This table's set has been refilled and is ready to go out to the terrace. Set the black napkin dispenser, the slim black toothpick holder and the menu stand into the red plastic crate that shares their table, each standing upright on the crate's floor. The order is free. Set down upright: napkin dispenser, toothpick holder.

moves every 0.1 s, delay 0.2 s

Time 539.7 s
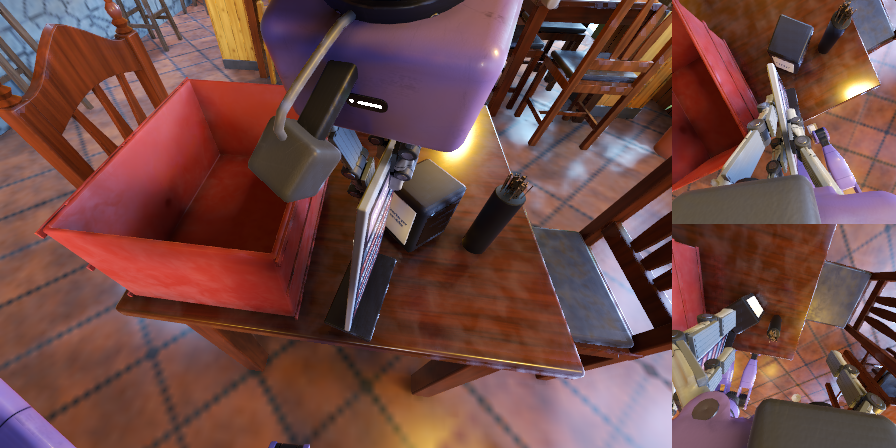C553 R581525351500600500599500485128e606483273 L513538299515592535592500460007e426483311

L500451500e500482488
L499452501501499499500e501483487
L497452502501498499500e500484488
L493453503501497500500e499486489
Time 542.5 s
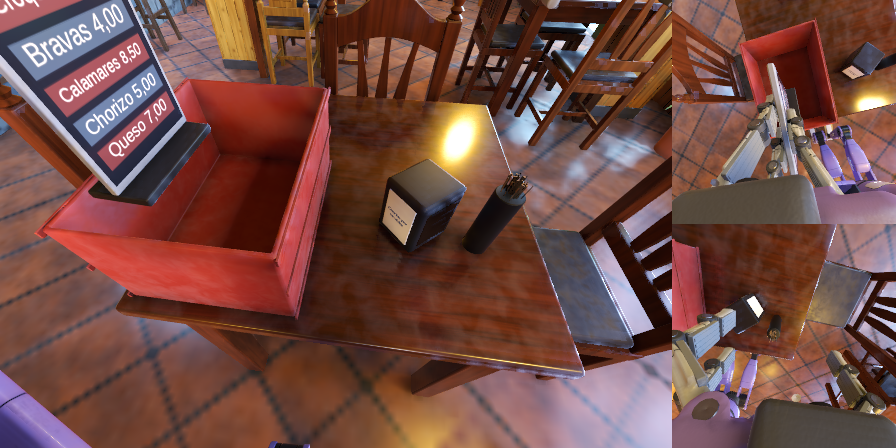C552 R581525351500600500599500485128e606483273 L440494325508592538598500481007e377493275

L482547506
L492551503500499500500
L497552500
L499552499
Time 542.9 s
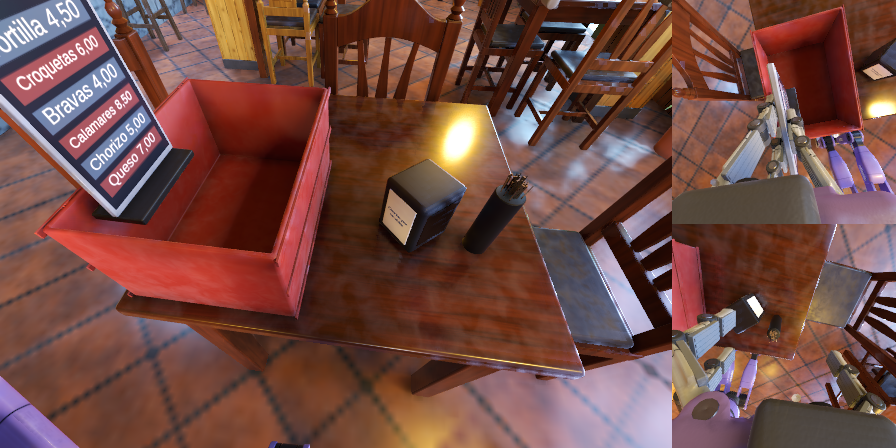C553 R581525351500600500599500485128e606483273 L431514328506592539599500484007e369502262

L501552499
L501549500e496508486
L501545500
L501535499
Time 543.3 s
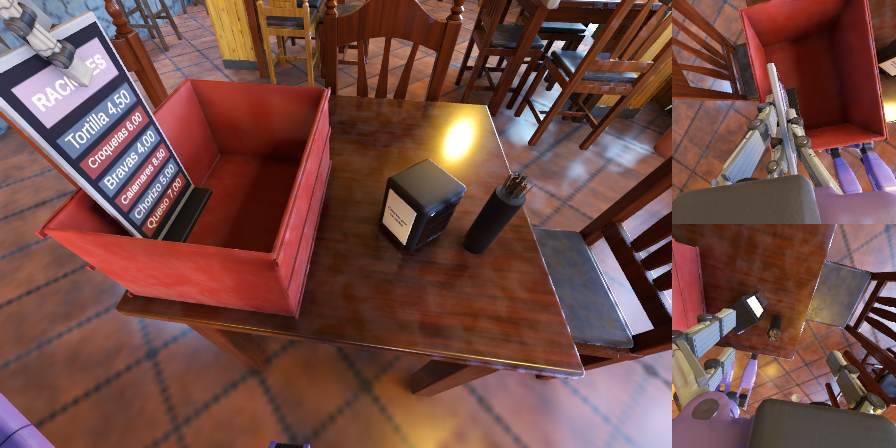C552 R581525351500600500599500485128e606483273 L430537329506592539599500485007e365507253

L501526499
L501516499
L500510499
L500504500
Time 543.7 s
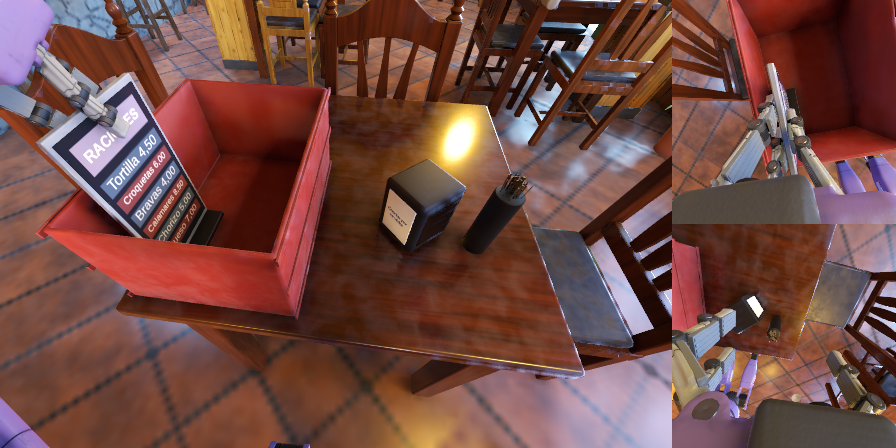C552 R581525351500600500599500485128e606483273 L430550328506592539599500484007e365508249

hold
hold
hold
L500500500500500500532
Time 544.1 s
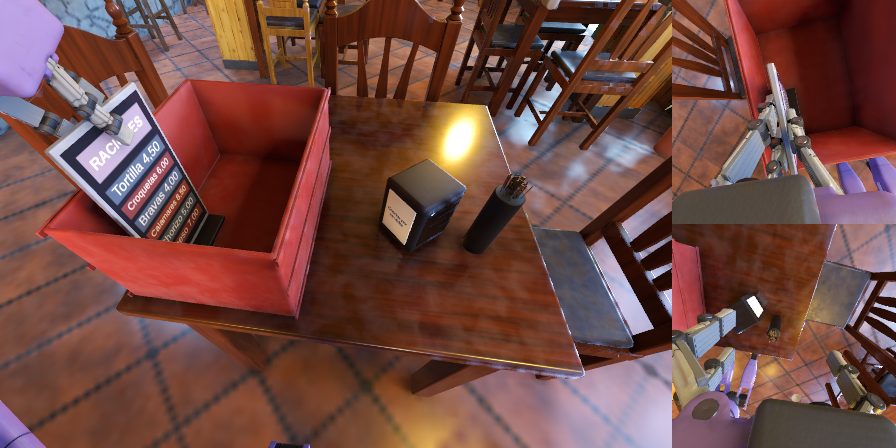C552 R581525351500600500599500485128e606483273 L430551328506592538599500484007e365508249

hold
hold
hold
hold
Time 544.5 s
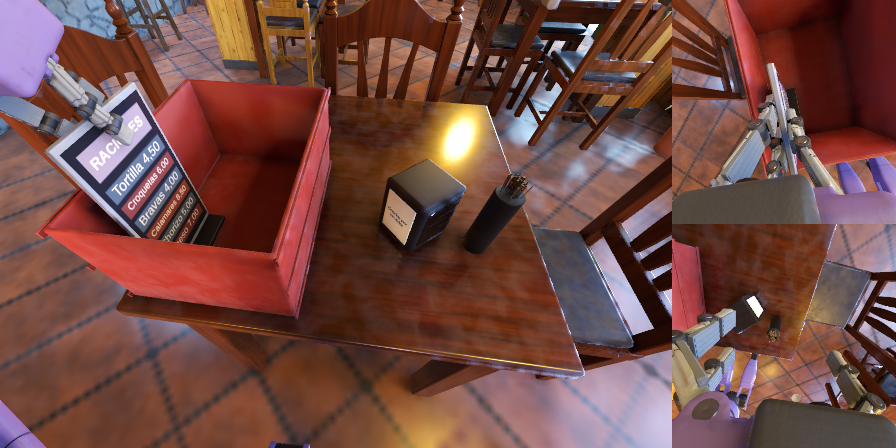C552 R581525351500600500599500485128e606483273 L430551328506592538599500484009e365508249

hold
hold
hold
hold
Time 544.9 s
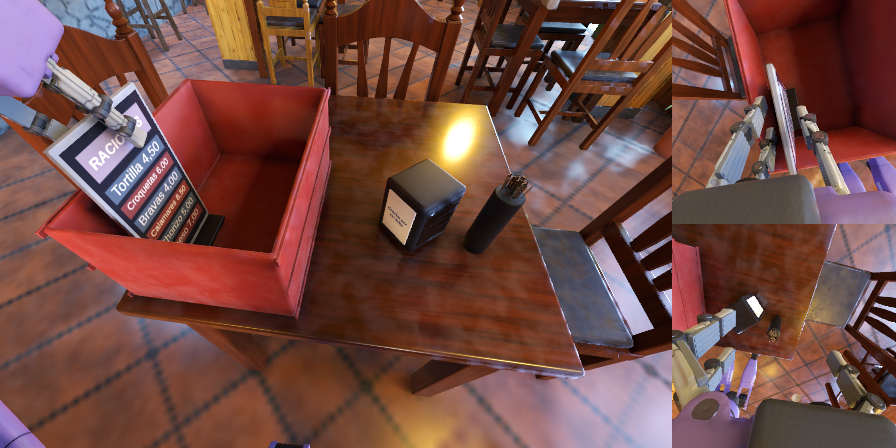C552 R581525351500600500599500485128e606483273 L430551328506592538599500484040e365508249

hold
R494507498500502500500 L500491500
R488516496500505500500 L500480500
R481526493500509500500 L499466501
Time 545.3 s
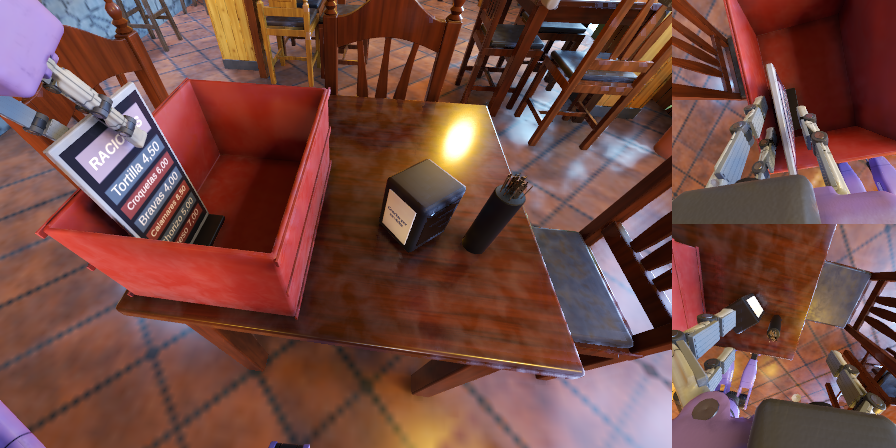C552 R580526351500600500599500483128e607484273 L430549328506592538599500484040e365508250

R475534491500514500500 L496457503
R473536490500517500500 L485459509
R474535490500518501500e501503501 L472467516
R474533491500518501500e499501502 L461481522
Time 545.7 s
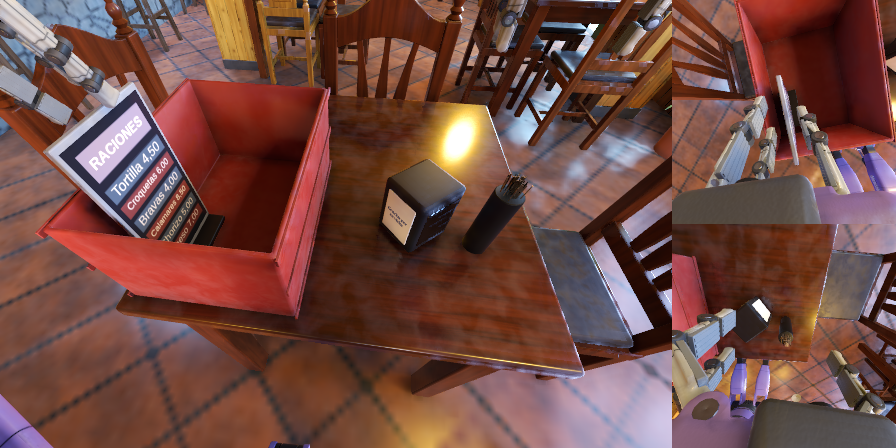C552 R570539348501600500593499464128e608486273 L427533330506592538599500484040e365506253

R475531491500518501500 L455494525e498505497
R476531492500518501500 L456501524
R476532492499518501500 L463501521
R475534491499518501500 L473501515
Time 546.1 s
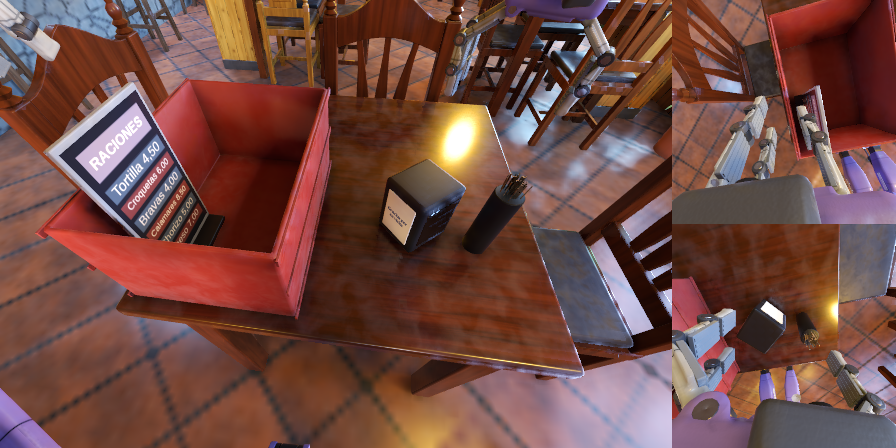C552 R559554344500600501580500440128e608487275 L410528340507592538599499484040e365507253

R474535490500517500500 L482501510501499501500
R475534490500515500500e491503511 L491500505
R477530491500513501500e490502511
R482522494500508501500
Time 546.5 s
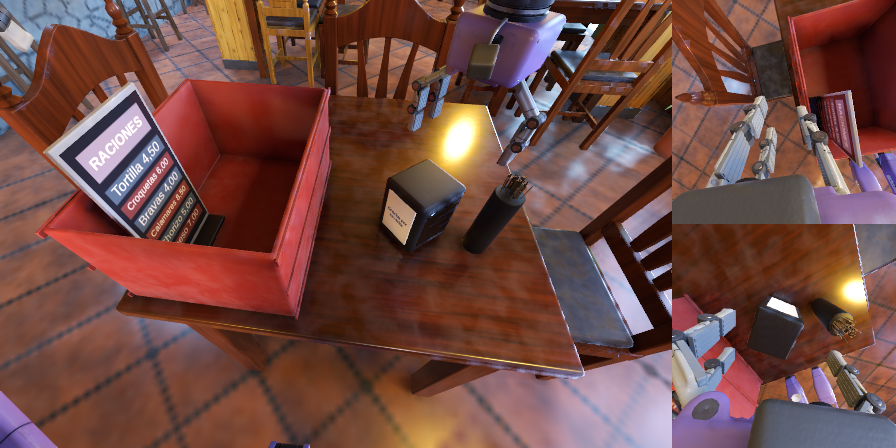C552 R547569340501600500561499421128e604489281 L401528345506592538599500484040e365507253

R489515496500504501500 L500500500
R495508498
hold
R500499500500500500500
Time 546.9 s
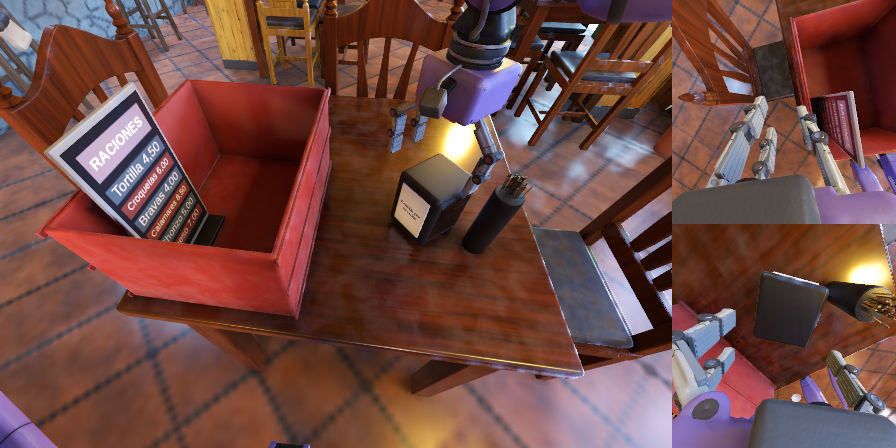C552 R542576338500600500554500416128e602491284 L401528345506592539599500485040e365507252

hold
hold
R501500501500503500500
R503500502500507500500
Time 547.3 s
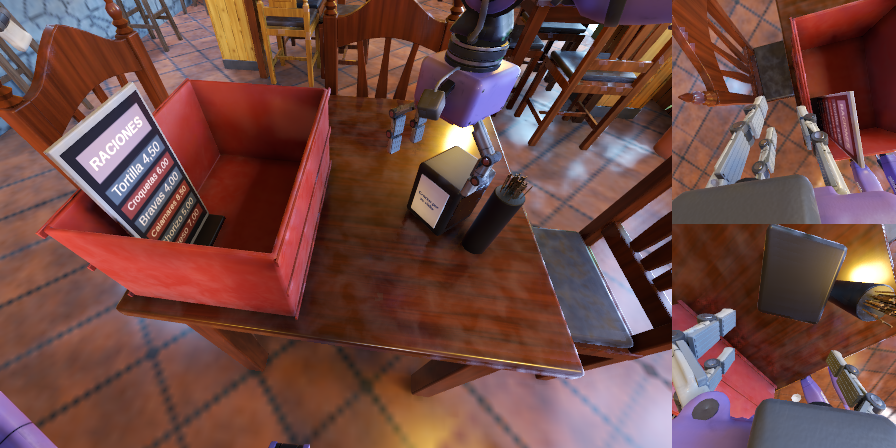C552 R542576338500600500554500416128e601491284 L401528345506592539599500485040e365507252

R505500503500511500500
R506500504500515500500
R506500504500517500500
R506500504500517500500e500497498
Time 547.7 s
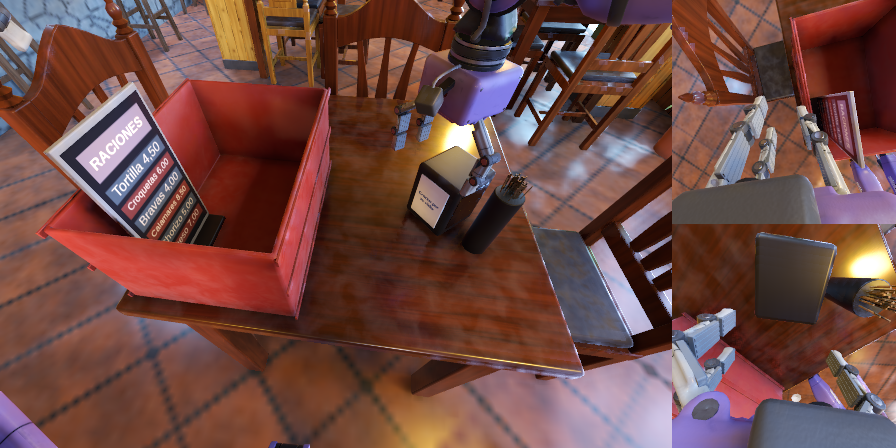C552 R544576339500600499540500408128e602491283 L401528345506592539599500485040e365507252

R505500504501518500500e499496498
R505500503500518500500e499497499
R505500503500518500500
R505500503500518500500
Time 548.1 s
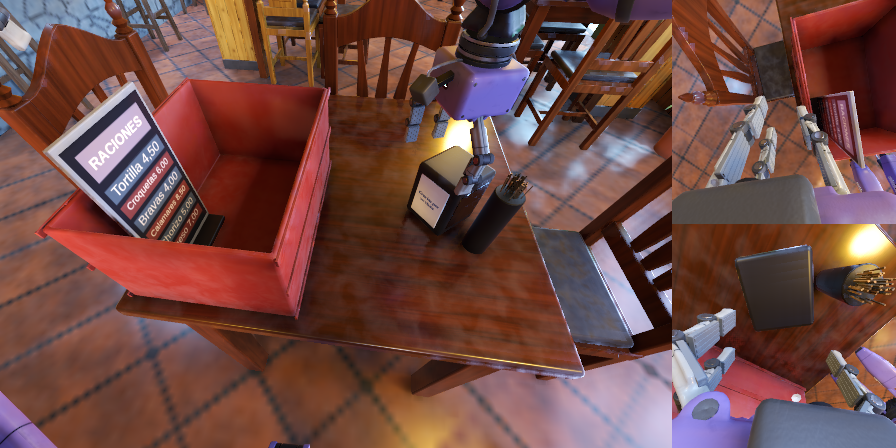C552 R546576341500600500513500401128e602489283 L401528345506592539599500485040e365507253

R505501503500518500500
R504500503500517500500
R504500503500517500500
R504500503500518499500
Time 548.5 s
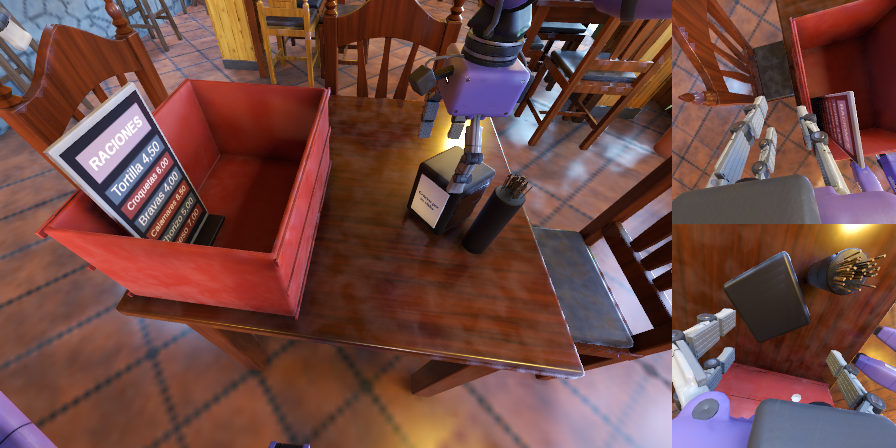C552 R548576342500600500486500401128e602489282 L401528345506592539599500485040e365507252

R505500503500518499500e498495499
R505500503500518500500e498496499
R504500503500518500500e499497499
R504501503500517500500 L500500500
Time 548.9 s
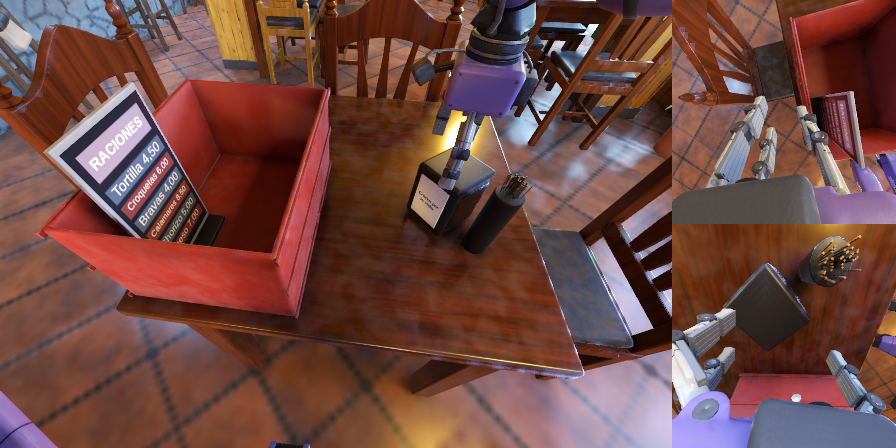C552 R550576344500600500459500409128e601488282 L401528345506592539599500485040e365507252

R504500503500517500500e503503499
R505500503500518500500e505507500
R506500503500518500500e504504499
R506500504500517500500e501500499
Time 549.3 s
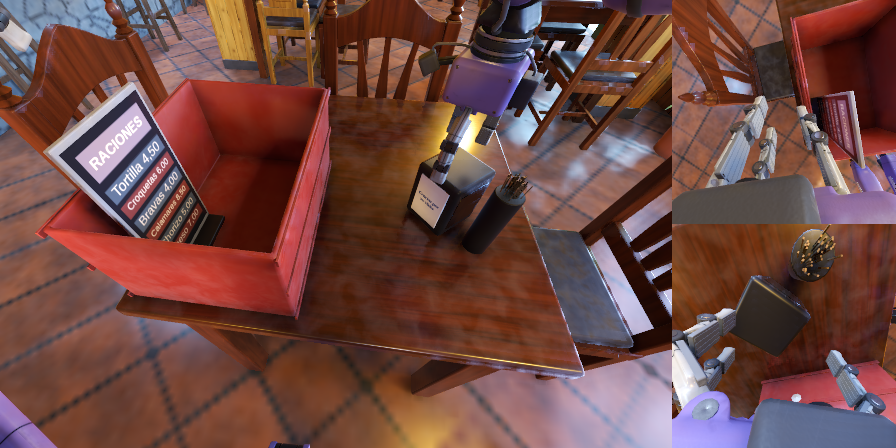C552 R552576345500600500435500424128e602489282 L401528345506592539599500485040e365507252

R505500504500515500500
R505500503500513500500
R505501502500510500500
R503501502500507500500
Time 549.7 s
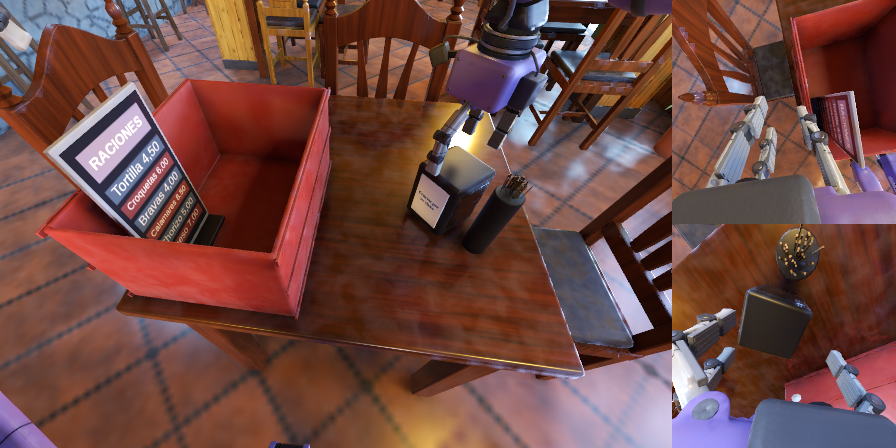C552 R555576346500600500419499441128e603489282 L401528345506592539599500485040e365507252

R501500501
hold
hold
R505502503
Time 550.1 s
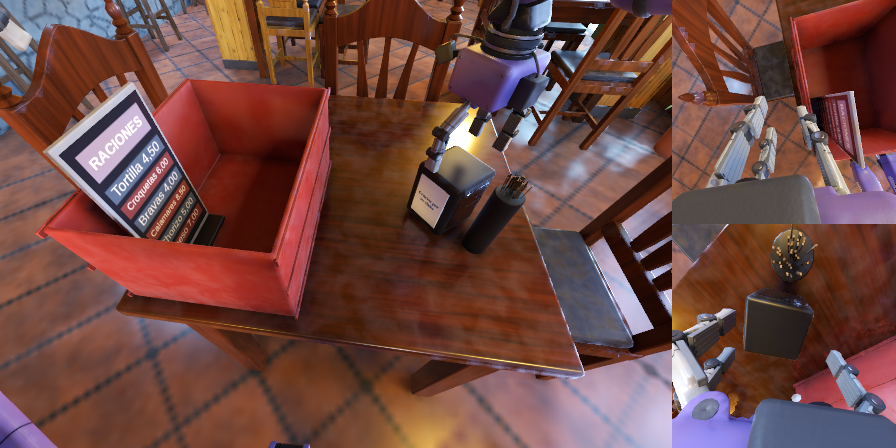C552 R556576347500600500416499446128e603489282 L401528345506592539599500485040e365507252

R509507506
R508518505
R504528503
R502531501
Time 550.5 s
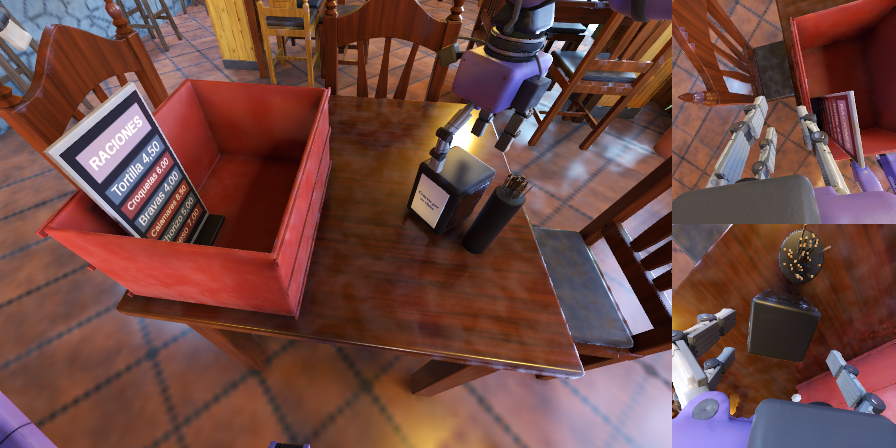C552 R558580348499600499416499446128e603491283 L401528345506592539599500485040e365507252

R501527500501500500480
R500520500
R500513500
R500507499
